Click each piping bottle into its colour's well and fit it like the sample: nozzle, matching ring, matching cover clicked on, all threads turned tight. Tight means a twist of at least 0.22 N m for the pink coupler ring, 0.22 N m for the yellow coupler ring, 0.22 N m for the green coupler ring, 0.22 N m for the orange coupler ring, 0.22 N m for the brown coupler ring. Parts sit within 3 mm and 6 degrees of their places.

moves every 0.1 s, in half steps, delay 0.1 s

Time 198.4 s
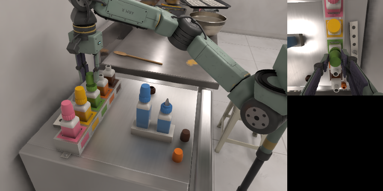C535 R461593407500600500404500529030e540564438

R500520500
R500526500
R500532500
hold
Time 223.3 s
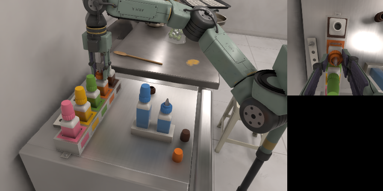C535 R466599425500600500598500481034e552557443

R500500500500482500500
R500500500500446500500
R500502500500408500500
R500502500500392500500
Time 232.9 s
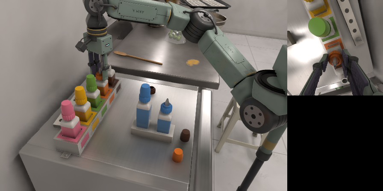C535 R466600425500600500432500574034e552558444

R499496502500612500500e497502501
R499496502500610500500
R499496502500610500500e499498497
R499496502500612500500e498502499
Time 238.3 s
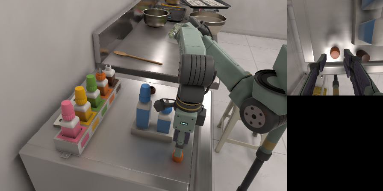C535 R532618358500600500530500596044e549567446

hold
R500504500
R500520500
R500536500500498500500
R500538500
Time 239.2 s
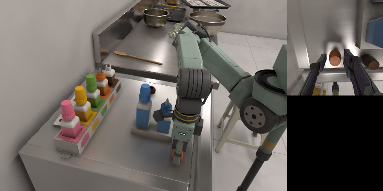C535 R532627358500600500529500596044e548570447

hold
R500500500500500500460
R500500500500500500460
R500502500500500500460
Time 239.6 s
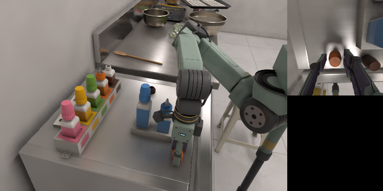C535 R532627358500600500529500596038e548570447

R500500500500500500462
R500500500
hold
hold
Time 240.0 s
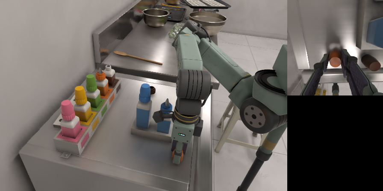C535 R532627358500600500529500596030e548570447

hold
hold
hold
R500472500500494500500
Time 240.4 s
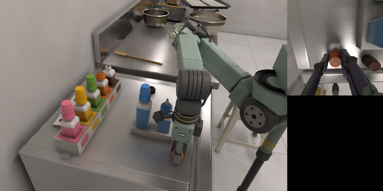C535 R532627358500600500529500596030e548570447

R500440500500488500500e499492497
R500416500500484500500
R501398498500478500500
R500392500500478500500
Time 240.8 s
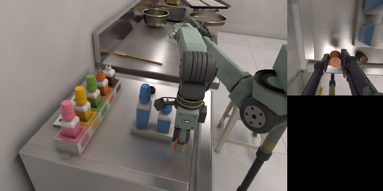C535 R532610358499600500517500599030e549566446

R499394502501478498500
R494400506501476498500e491476480
R488410511501476498500e487486483
R475424525500478500500e500488493
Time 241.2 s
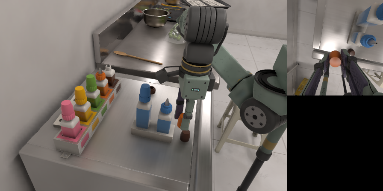C535 R531588360500600500500500600030e547561442

R463438536500478500500e518480502
R452456548500478500500e531480510
R442472558502478501500e534486514
R434484565502478501500e533490516
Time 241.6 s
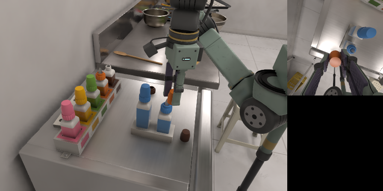C535 R521578370500600499483501599030e553558444

R427488572502478501500e520500513
R421490578502478501500e517500511
R420490580501478503500e517494506
R425490576501478503500e513486501
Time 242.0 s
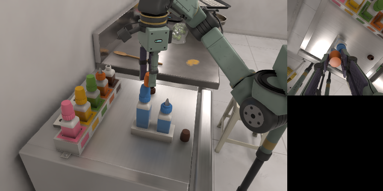C535 R504575386501600499467501594030e557557446

R422490576502476501500e506484494
R421490578502478501500e497484489
R421490578501478503500e491486485
R422490576501478503500e484486481
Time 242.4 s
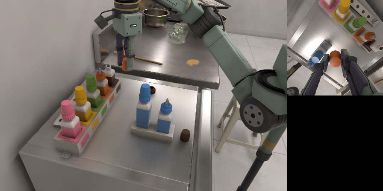C535 R488573403501600499451501587030e556554444

R420492575501478503500e476486474
R425498571501478503500e472488473
R431506565503478502500e466500474
R443524554503478502500e469514485
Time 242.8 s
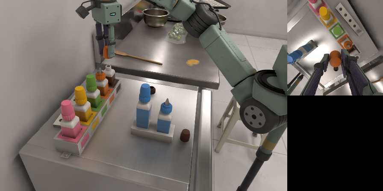C535 R472572419501600499437501578030e550553438

R456542541502478501500
R474548524501480503500
R488542509501484503500
R496524502
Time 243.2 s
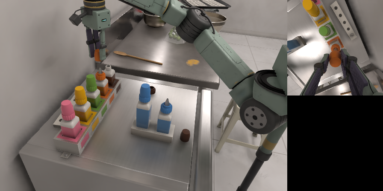C535 R466582425500600500426500567030e547558439

R500508500500498500500
hold
hold
R501520498
R501538498
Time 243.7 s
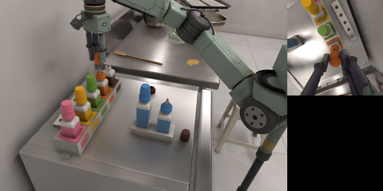C535 R466583425500600500426500567030e547559441

R500544500
R500538500
R500532500
R500526500
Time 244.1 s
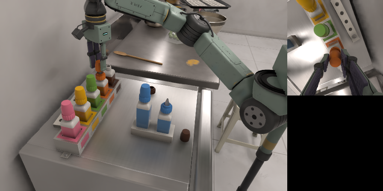C535 R466592425500600500426500567030e548563444

R500522500
R500520500
R500526500
R500532500
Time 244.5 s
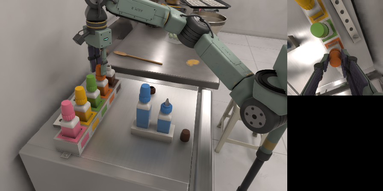C535 R466594425499600500426499567030e549564445

R500532500
R500528500
R500520500
R498508499
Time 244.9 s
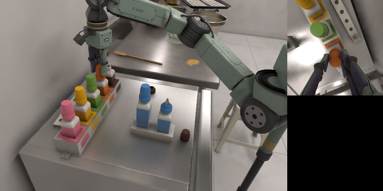C535 R466595425498600500426499567030e549564445

R498502499
R500496500
R500494500
hold
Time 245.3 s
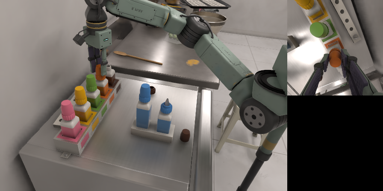C535 R466595425499600500426500567030e549564445

hold
R500500500500500500500
hold
hold
hold
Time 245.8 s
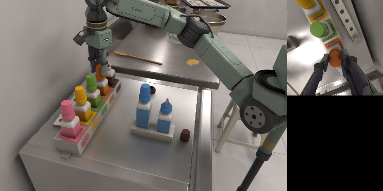C535 R466595425499600500426499567030e549564445

R500500500500500500512
hold
hold
hold
hold
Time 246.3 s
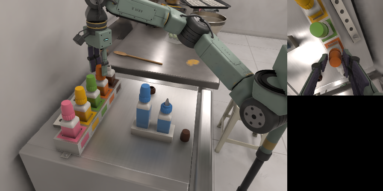C535 R466595425499600500426499567042e549564445

hold
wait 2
R500470500499496497500
R498442499499492497500
R490438501500488500500
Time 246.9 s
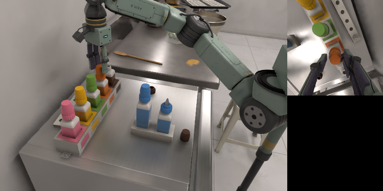C535 R466588425500600500424501565042e547561442

R480452506502486501500
R456484515500486500500
R432516522500486500494
R424542524502486501500
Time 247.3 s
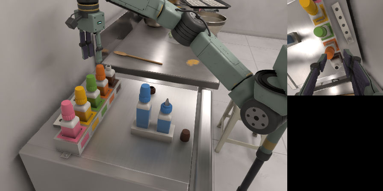C535 R457584428500600499417501556042e539560434

R425556522502484501488
R438570520502484501500
R453582515502486501500
R469590512502486501500
